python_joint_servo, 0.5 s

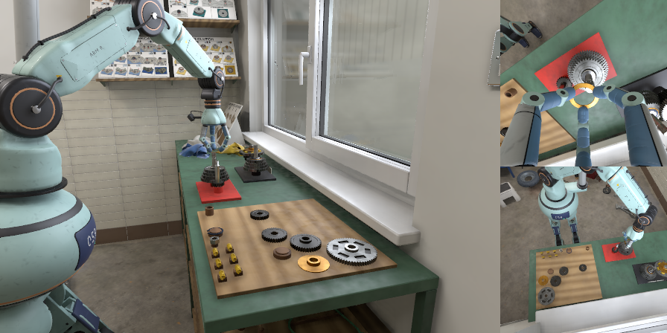R joints -44 45 73 -6 56 18, 431 423 165, 0 0 -100, 87 49 0, 32, tips 0 -23 145, 22 12 145, -21 11 145. Torso joints 280. Base. Camera 257 -753 403, 25 93 -26, 97 -26 -2
arm.servo_j([-0.761, 0.779, 1.282, -0.113, 0.986, 0.308])
arm.gripper.move(0.032)
arm.move_thumb(0.000, -0.023, 0.145)
arm.move_index(0.022, 0.012, 0.145)
arm.move_middle(-0.021, 0.011, 0.145)
torso.move(0.280)
base.move(0.000, 0.000, 0.000)

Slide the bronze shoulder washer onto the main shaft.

arm.servo_j([-0.778, 0.802, 1.242, -0.110, 0.998, 0.320])
arm.gripper.move(0.017)
arm.move_thumb(0.000, -0.017, 0.143)
arm.move_index(0.012, 0.007, 0.141)
arm.move_middle(-0.012, 0.007, 0.141)
